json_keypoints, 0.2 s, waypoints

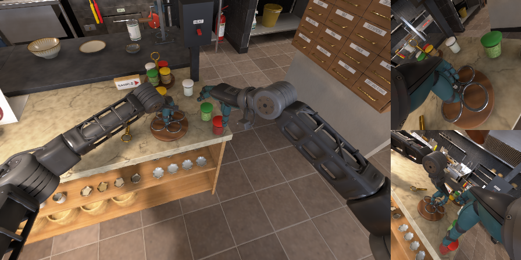R 653 81 199, 18 29 -94, 49 80 34, 96, tips 15 -12 123, 24 105 124, 6 106 125, -10 40 66. L 702 271 60, 0 -1 -100, -99 -15 0, 38, tips 14 -20 124, 24 -74 125, 6 -71 125, -10 -41 61. Head 16 52. Camera 233 21 627, 60 17 -78, 27 -96 0
{"right": {"points": [631.7, 45.8, 312.0, 625.2, 34.4, 179.4, 681.6, 127.6, 219.4], "thumb": [15.0, -12.3, 123.0], "index": [23.7, 105.4, 124.3], "middle": [6.0, 106.3, 125.3], "ring": [-10.1, 40.1, 66.2]}, "left": {"points": [702.4, 272.3, 180.1, 673.5, 266.7, 60.3, 730.8, 275.4, 60.0], "thumb": [14.3, -19.9, 124.2], "index": [23.8, -74.4, 124.8], "middle": [6.0, -71.2, 124.8], "ring": [-9.8, -40.5, 61.0]}, "head": [0.277, 0.900]}

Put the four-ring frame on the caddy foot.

{"right": {"points": [631.6, 45.7, 312.1, 625.1, 34.4, 179.4, 681.4, 127.5, 219.4], "thumb": [14.9, -12.0, 123.1], "index": [23.1, 105.6, 124.3], "middle": [5.9, 106.3, 125.3], "ring": [-10.2, 39.8, 66.6]}, "left": {"points": [702.3, 272.1, 179.9, 674.7, 266.7, 60.0, 729.3, 274.9, 59.8], "thumb": [15.3, -22.9, 124.2], "index": [23.8, -73.6, 124.8], "middle": [5.9, -72.0, 125.1], "ring": [-9.7, -40.0, 64.9]}}
